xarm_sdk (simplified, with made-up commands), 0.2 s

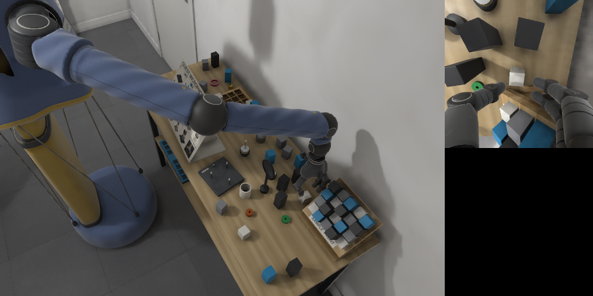R 859 -753 88, -1 -13 -99, 100 -2 0, 51, tips 0 -38 177, 15 36 178, -15 36 178. Base. Camera 246 -1256 1296, 24 56 -79, 92 -40 0
arm.set_servo_cartesian([859.4, -752.7, 87.5, -179.7, 7.4, 88.9])
arm.set_gripper_position(287)
arm.move_thumb(0.0, -37.8, 176.6)
arm.move_index(15.2, 35.9, 177.6)
arm.move_middle(-15.2, 36.1, 177.8)
base.move(0.0, 0.0, 0.0)

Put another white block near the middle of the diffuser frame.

arm.set_servo_cartesian([859.1, -752.0, 78.1, -180.0, 7.7, 89.1])
arm.move_thumb(0.0, -37.8, 176.7)
arm.move_index(15.2, 36.0, 177.5)
base.move(0.1, -0.1, 0.0)
